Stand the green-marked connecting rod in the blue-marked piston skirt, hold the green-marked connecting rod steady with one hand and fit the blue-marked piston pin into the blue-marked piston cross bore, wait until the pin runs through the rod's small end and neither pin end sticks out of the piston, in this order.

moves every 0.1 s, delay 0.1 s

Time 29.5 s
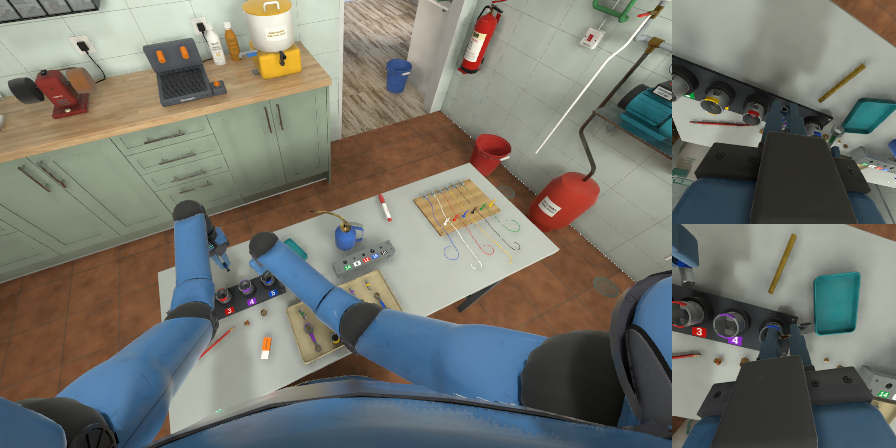C555 R444704349482596522565495576018e514638284 L408704350512598485579500562011e428639284

R521482494500497503500
R530487492500496506500
R537493490500495507500
R540497487500495507500
R540498485501496508500
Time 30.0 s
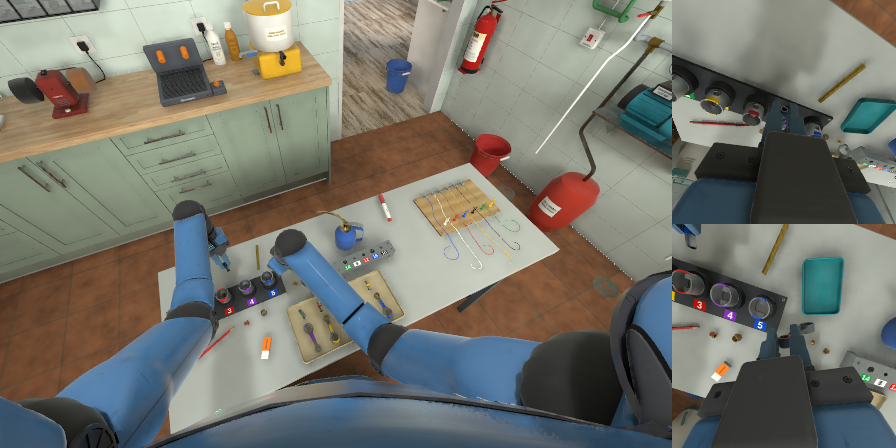C555 R461697344470593520559501581018e532648272 L408704350512598485579500562011e428639284

R538498483503496508500
R537499480504496508500
R536500478504497508500
R535500477504497508500
R534501476505498508500
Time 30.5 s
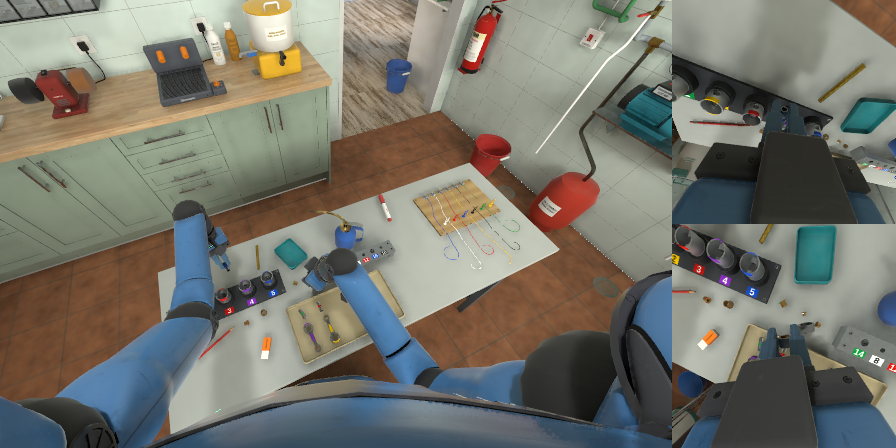C555 R482696333455586523553505585018e551653252 L408704350512598485579500562011e428639284

R533503475507499507500
R531506475507499507500
R527512476507500506500
R522517479506501505500
R515516485504501503500
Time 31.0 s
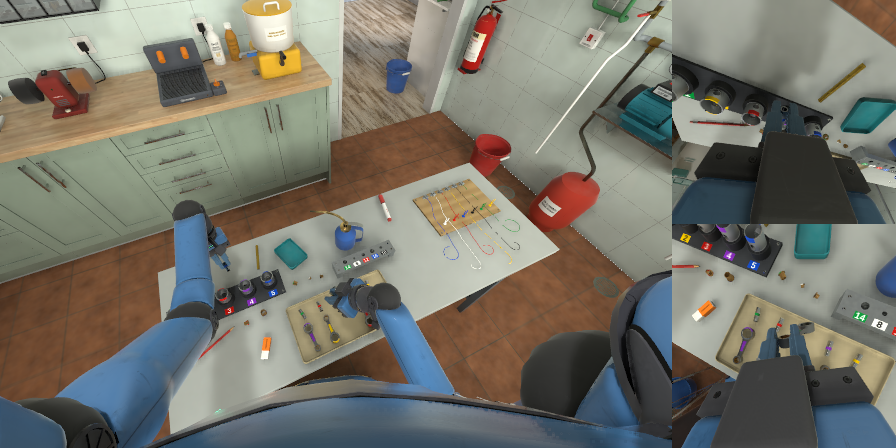C555 R496700321445577532552501586018e560651231 L408704350511598485579500562011e428639284

R509511492503500502500
R503506497
hold
R500500500
hold
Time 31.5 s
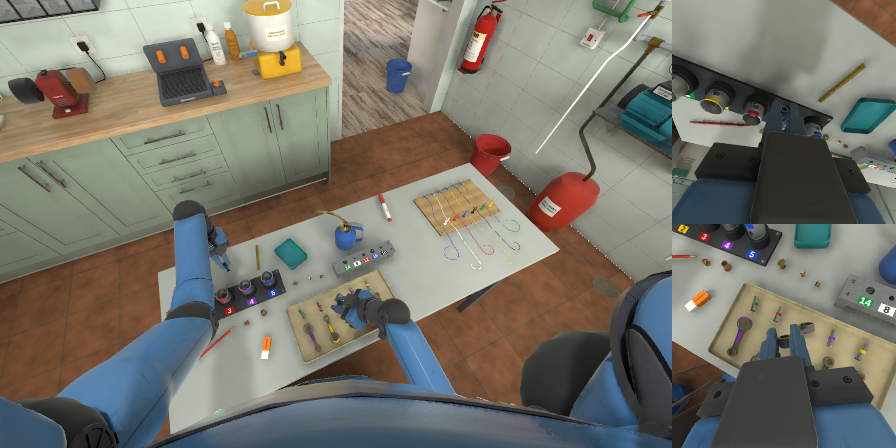C555 R500704317443574535552500586018e562649223 L408704350511598485579500562011e428639284

hold
R500501499
R500503500 L500499500
R501506500
R502509499
R504510497
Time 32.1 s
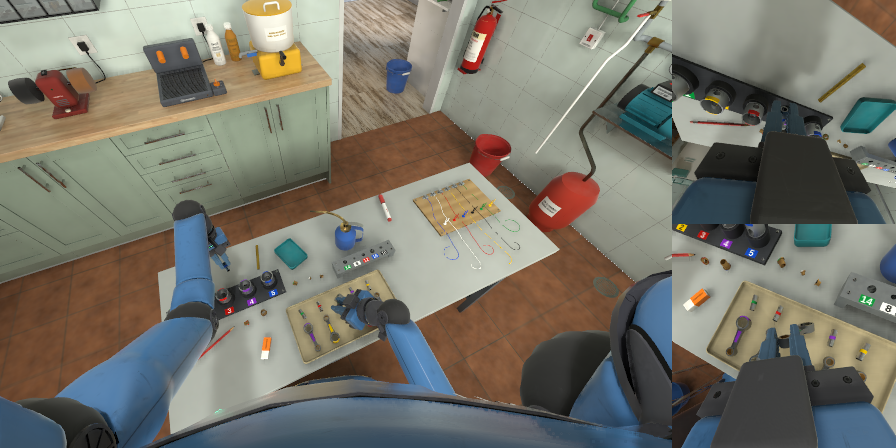C555 R500706317443574535552500586018e562649223 L408704350511598485579500562011e428639284

R506509495
R508510494499501500500
R508512494
R507512495
R506512496
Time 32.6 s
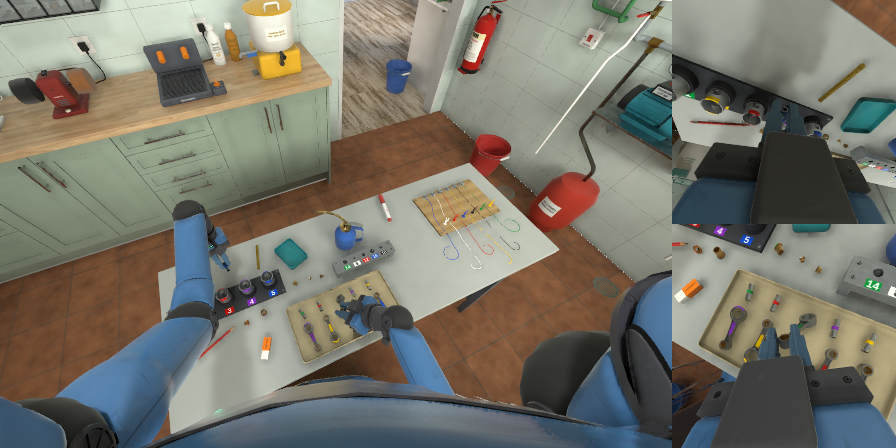C555 R503711316443574535552500585019e562648221 L408703351511598485579500562011e428639285

R505513497
R504513498
R503512498
R502511499
R501510499
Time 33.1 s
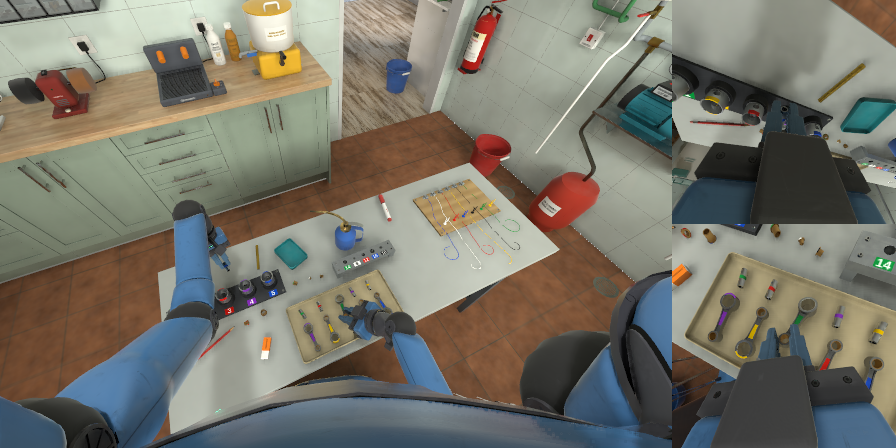C555 R506718314443574535553500585019e560648220 L408703350511598485579500562011e428639284

R501508500
R501505500
R500503500
hold
R500501499
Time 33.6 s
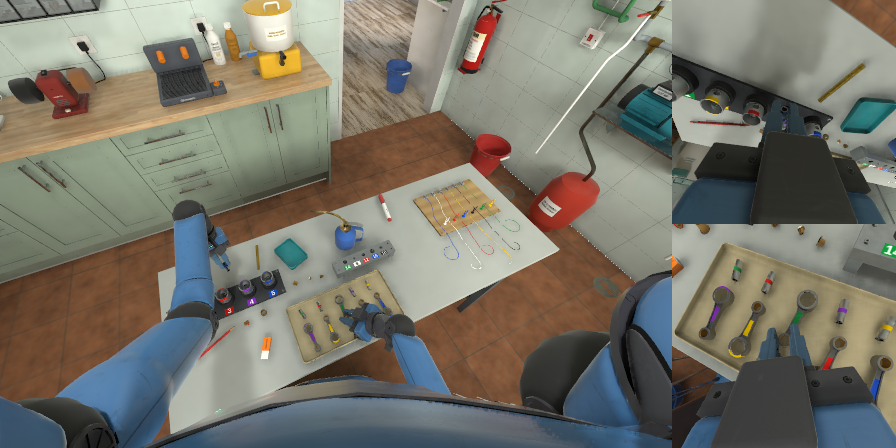C555 R506722314443574535553500585019e560648221 L408704350511598485579500562011e428639284

hold
hold
hold
R500501499500499500521
hold
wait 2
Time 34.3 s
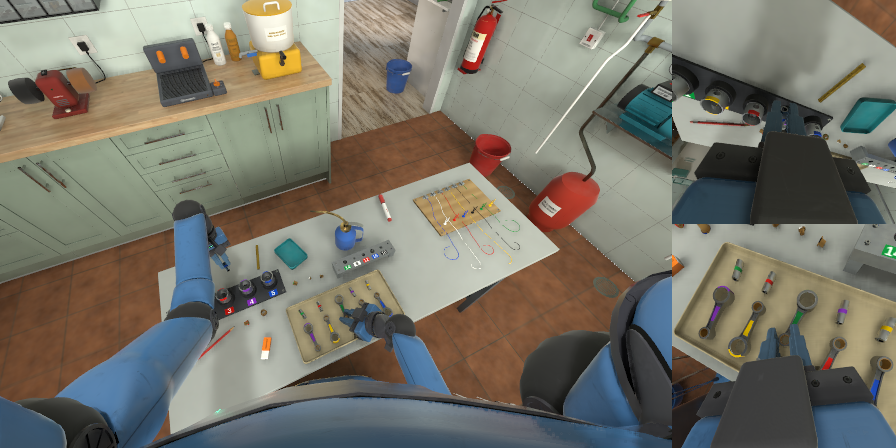C555 R506722314443574535552500585024e560648221 L408704350511598485579500562011e428639284

hold
hold
R500498500
R500495500
R501490499498501500500
R500484499495501500500
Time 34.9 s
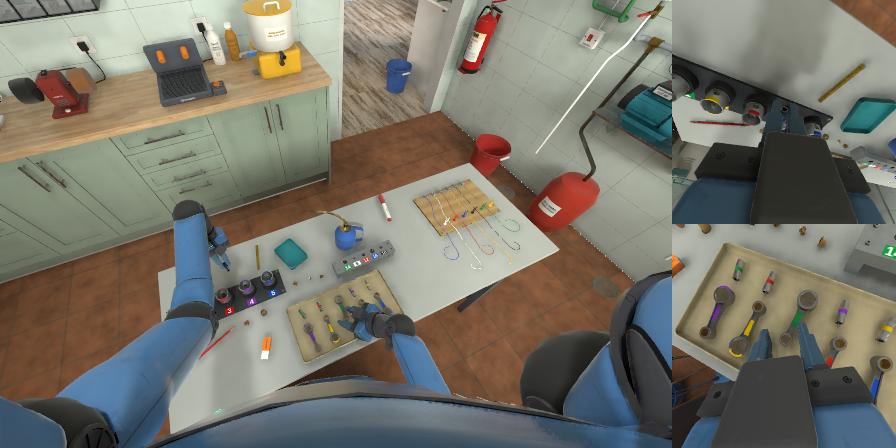C555 R506720313443574535552500585039e560648221 L408703350511598485579500562011e428639284

R497483501489502499500
R492487504481504498500
R491491506475507495500
R492494507472509492500
R493497508472511490500
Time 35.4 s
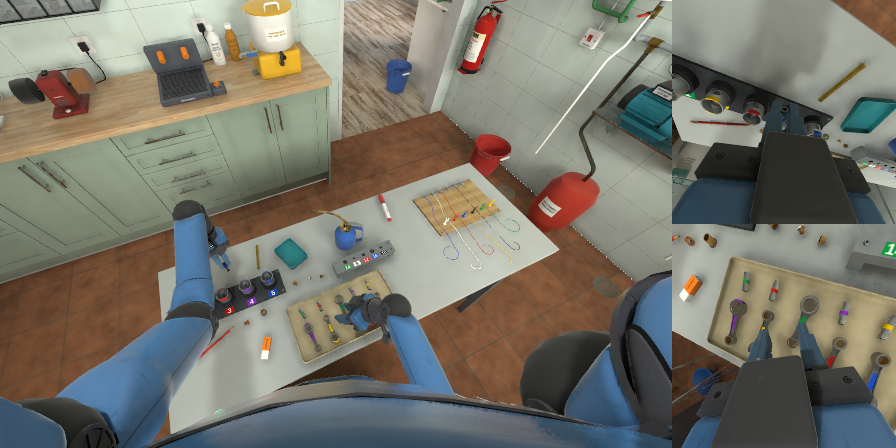C555 R503713315449585514560523577039e557652234 L408703351511598485579500561011e428639284

R495498509473513487500
R497499509475514485500
R499500509477514483500
R500500510479515481500
R501499511482516479500
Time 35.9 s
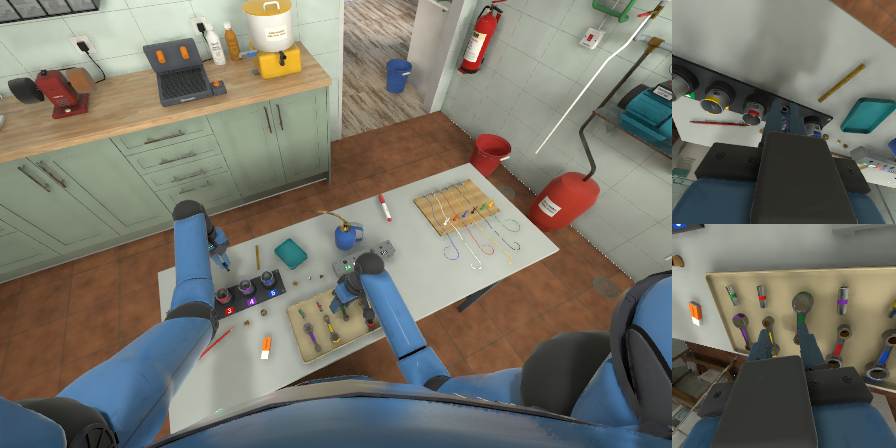C555 R502713320473594481584532543039e547653260 L408703350511598485579500561011e428639284

R501498511485516478500
R501497510487516478500
R501496508490513481500
R500497505494508487500
R500498502497505493500
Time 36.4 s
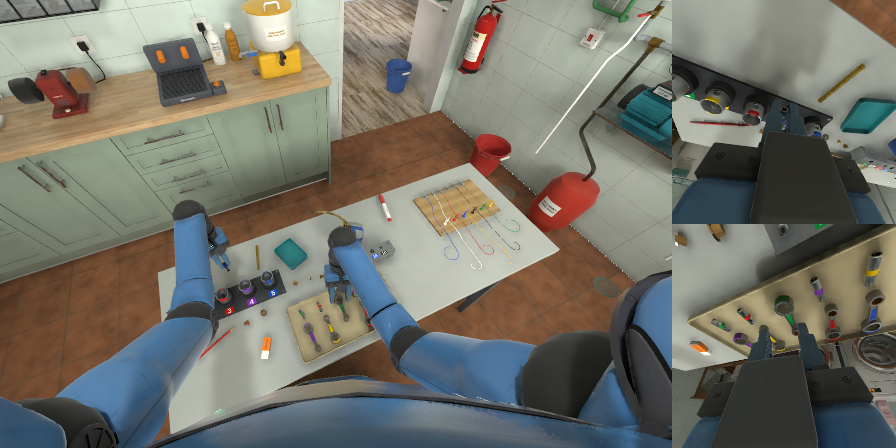C555 R502712325500592462599506514039e539648276 L408704350511598485579500561011e428639284

hold
R501499500
hold
hold
hold
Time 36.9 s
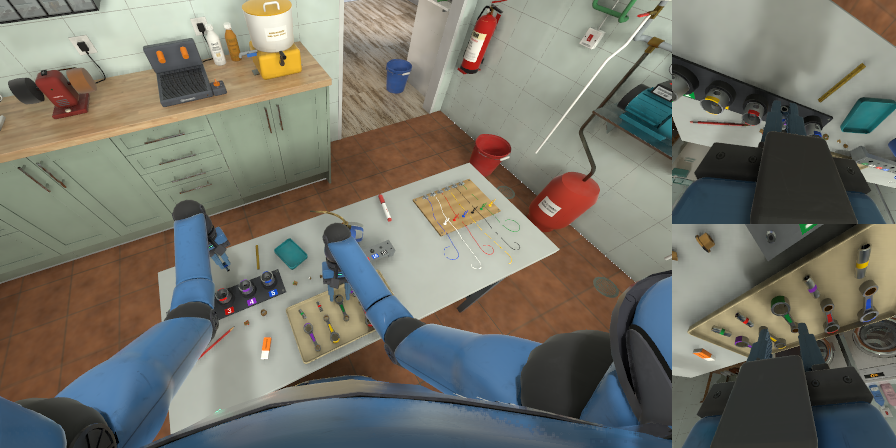C555 R502712325504591459600500509039e537647279 L408703350511598485579500562011e428639284

R500503500
R500507500499501500500
R500511501498502500500
R500515502498502500500
R500517501499502500500
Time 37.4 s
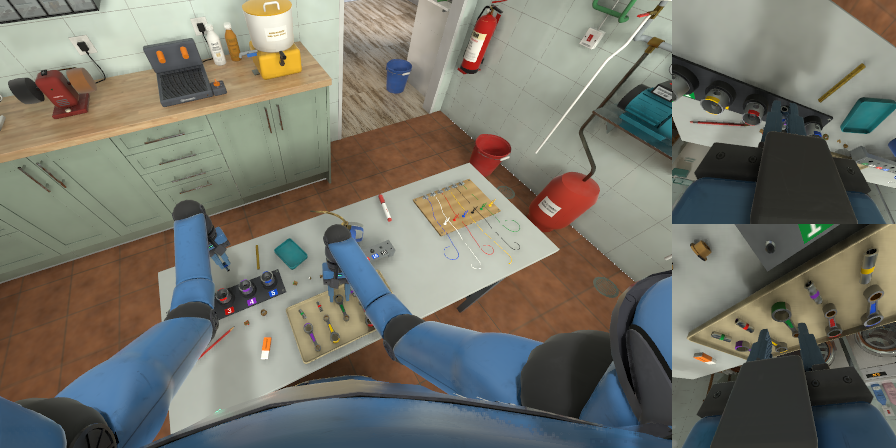C555 R502716326503590457600500507039e536647281 L408703351511598485579500562011e428639284

R500516501
R500512500500501500500
R500508499
R500505499
R500502500
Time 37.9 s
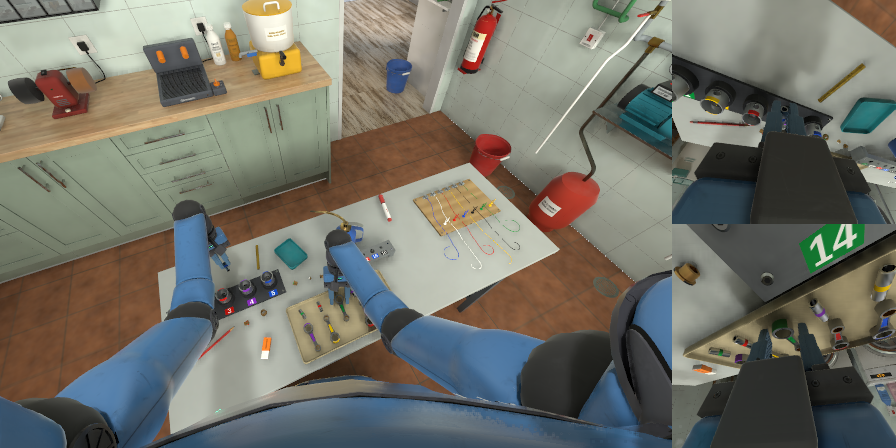C555 R502723326502590456600500505039e535645283 L408704350511598485579500562011e428639284

hold
hold
R500500500500500500460
hold
hold
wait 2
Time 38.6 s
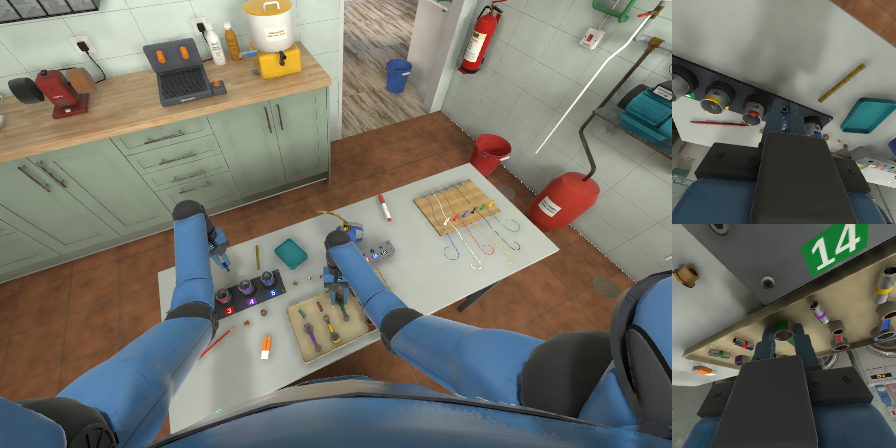C555 R502723326502590456600500506029e535645284 L408704350511598485579500562011e428639284

hold
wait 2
R500495500
R500489500
R497480502502500498500
R494472505506500496500
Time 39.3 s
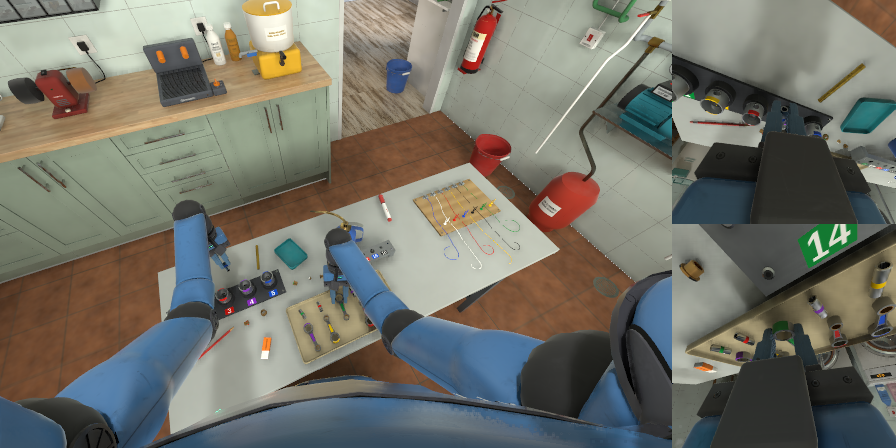C555 R502720326503590457600500505029e535646283 L408704350511598485579500562011e428639284

R487467509512499494500
R479465513518500492500
R472466516525501493500
R467471516529501497500
R464477516531501501500
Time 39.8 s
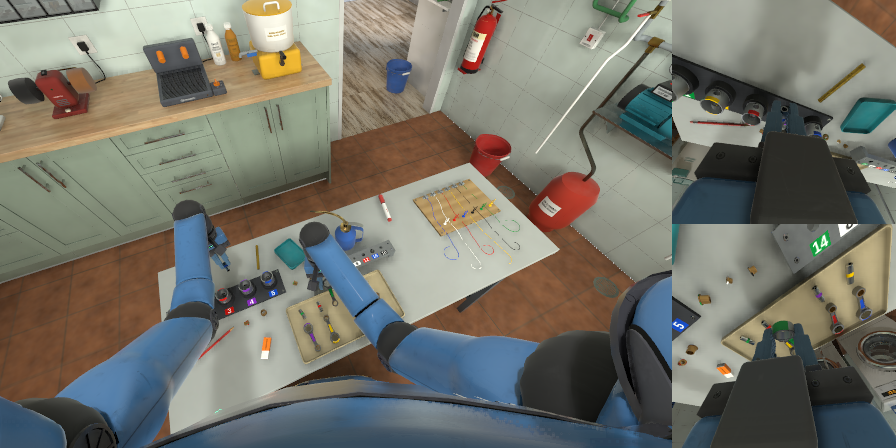C555 R490700334513599495599487502029e532648275 L408704350511598485579500561011e428639284

R462481516532501505500
R462485516531500509500
R461488515531498512500 L502500500
R460489513530496514500 L507500502500502499500
R460489510529494515500 L516499504500504499500
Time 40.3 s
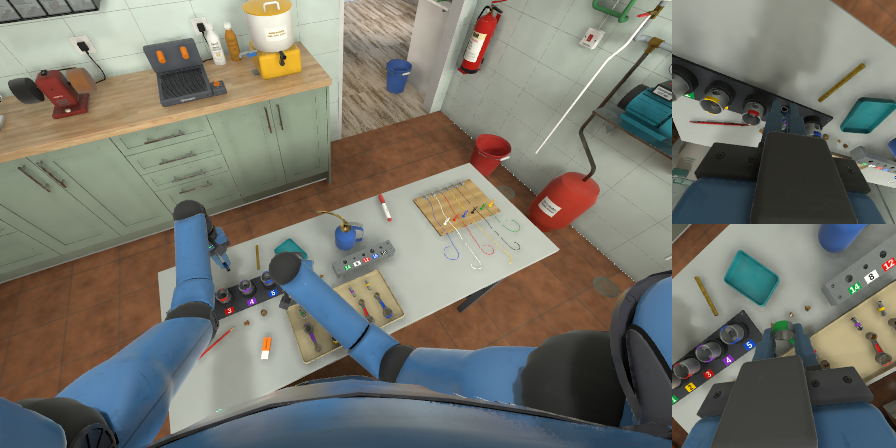C555 R468692342496586551600504499029e533650264 L409704351512598485580500561011e429639285

R459489508528491517500 L529499508500507500500
R459491505526488517500 L541499510500510500500
R461497501523485516500 L546499510500511500500
R465502498519484514500 L545499508500511500500
R474506496513486510500 L535499505500508499500
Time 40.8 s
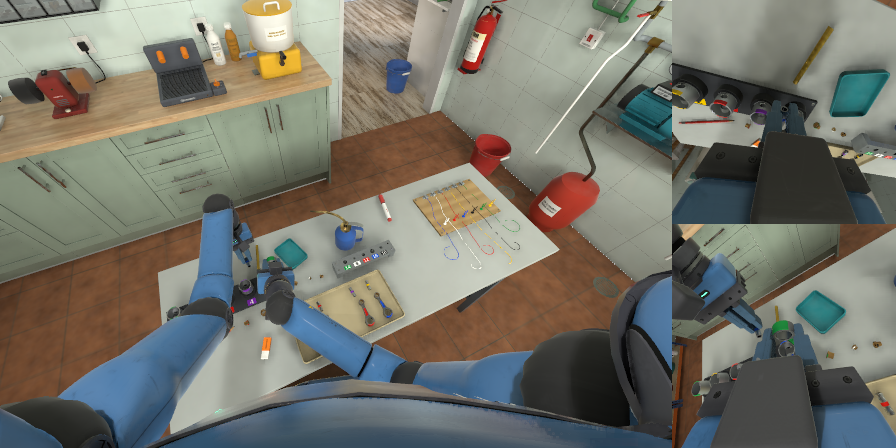C555 R448689344464553577593526525029e537652259 L428703355509598483588500547011e435639286

R483506496508490506500 L521499503500505499500
R491504498 L509499501
L503500500
R500501500500500500500 L500500500
hold
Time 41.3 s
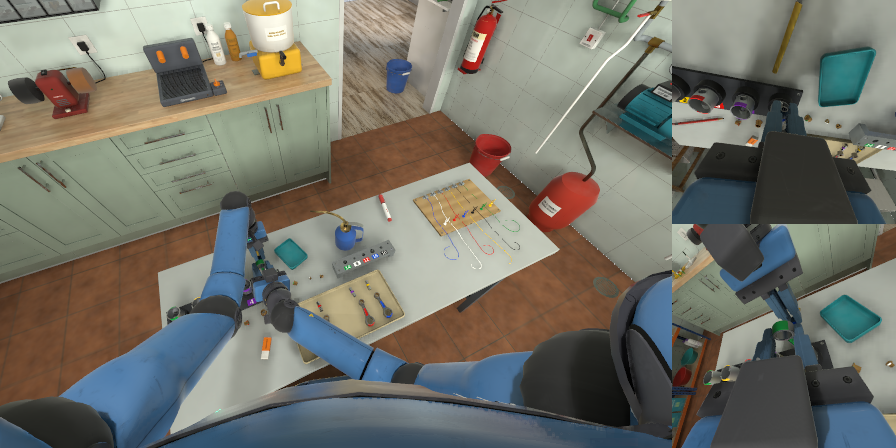C555 R441690343451541577587530539029e538652258 L436703356509598482591500541011e440638288

hold
hold
hold
hold
R500501500500500500506
R500502500
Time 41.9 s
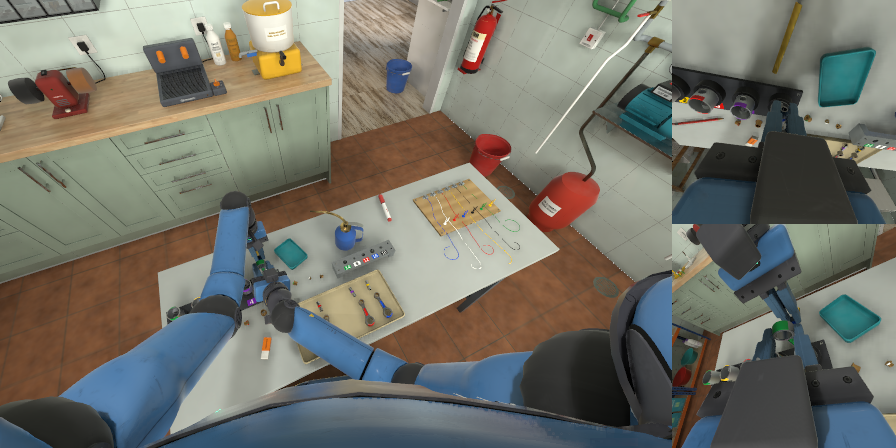C555 R441691343451541577587530539029e538652258 L436703356509598482591500541011e439638288

R500504500500499500500
R501507500
R501508500500499500500
R500508499
R500506499
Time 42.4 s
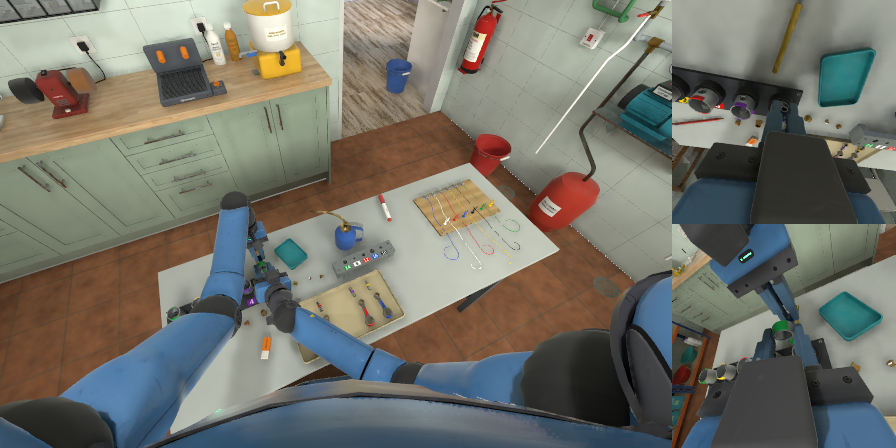C555 R442694343450542576587530540029e538652258 L436703356509598482591500541011e439638288

R500505500
R500504500
hold
hold
hold
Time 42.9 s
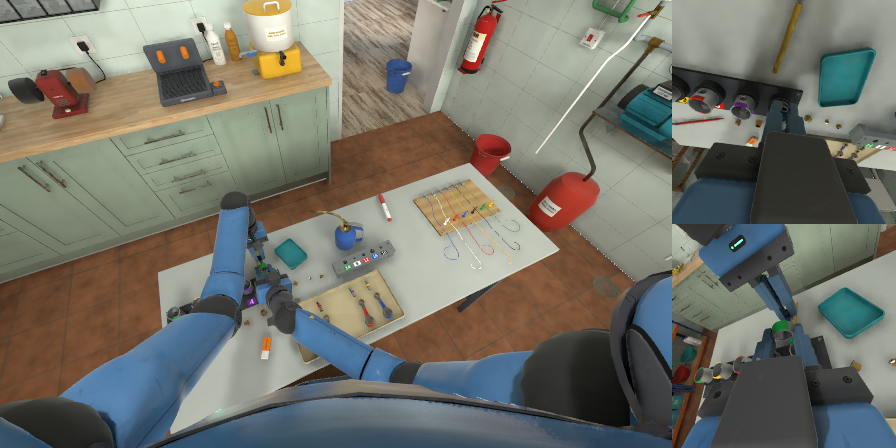C555 R442696343450542576587530540029e537652259 L436703356509598482591500541011e440638288

hold
hold
R500500500
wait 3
R500500499
R500501499
R500502500
R500503500
R500503500
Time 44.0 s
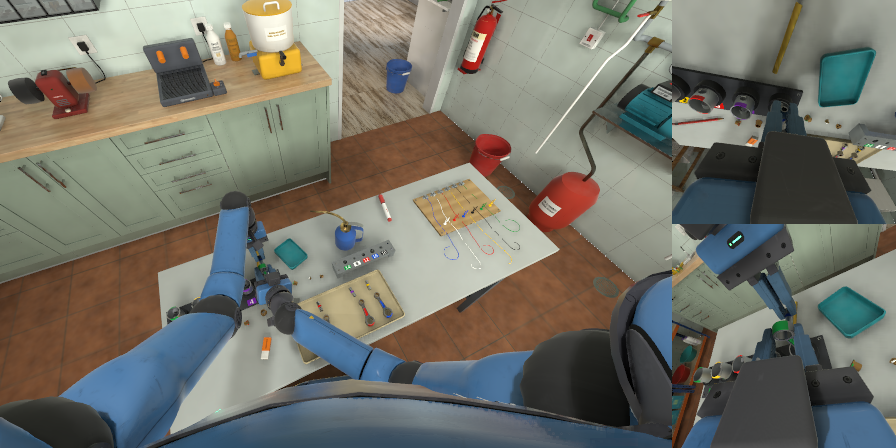C555 R441697343450542576587530540029e537652259 L436703356509598482591500541011e439638288

R500503499
R500502499
hold
R500500500
hold
R500500500
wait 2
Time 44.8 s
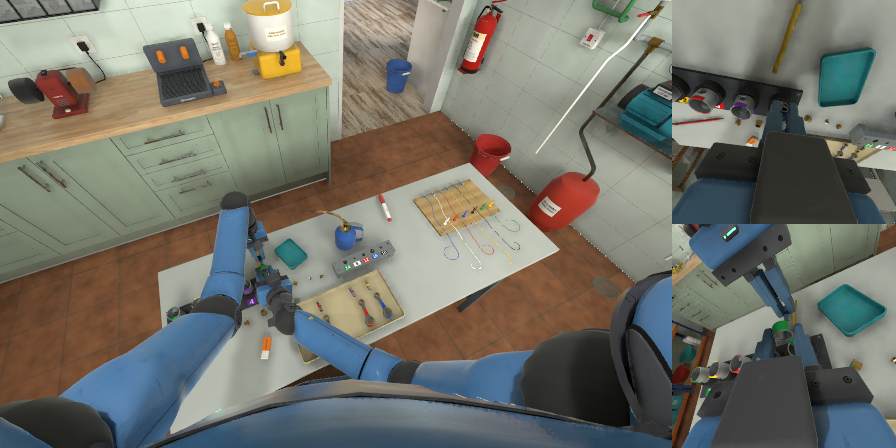C555 R441699343450542576587530540029e537652259 L436703356509598482591500541011e440638288

R500500500
R500501500
R500503499
R500504499
R500504500
R500505500
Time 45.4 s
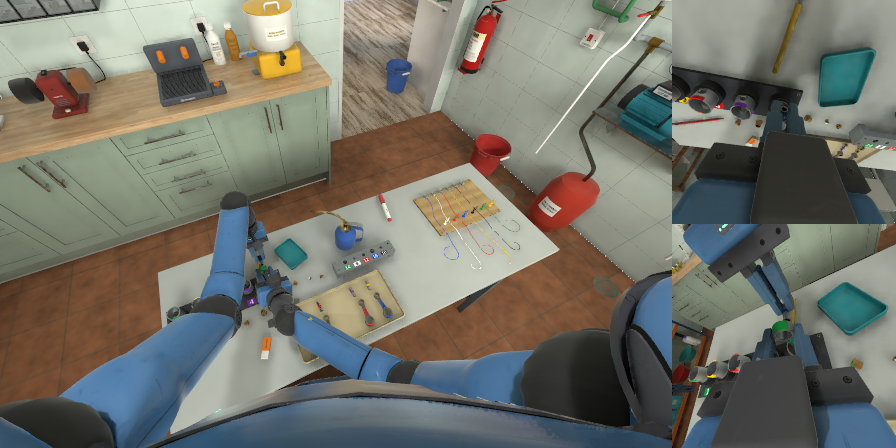C555 R441700343450542576587530540029e536652259 L436703356509598482591500541011e439638288

R500504500
hold
hold
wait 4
L500503499500501500509
L500507499
